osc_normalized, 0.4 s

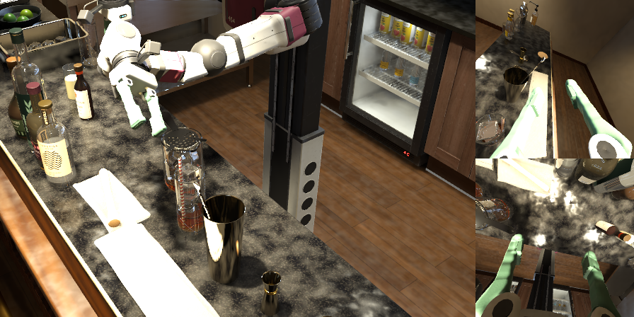R 518 54 288, 0 0 -100, 0 -100 0, 100. L 640 420 323, 24 89 -38, 76 7 64, 39. Camera 1030 1240 904, -47 -65 -59, -81 59 0

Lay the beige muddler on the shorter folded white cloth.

[0.000, 0.000, 0.000, 0.000, 0.000, 0.000, -1.00, -0.207, 0.222, 0.490, 0.135, -0.233, 0.148, 0.21]
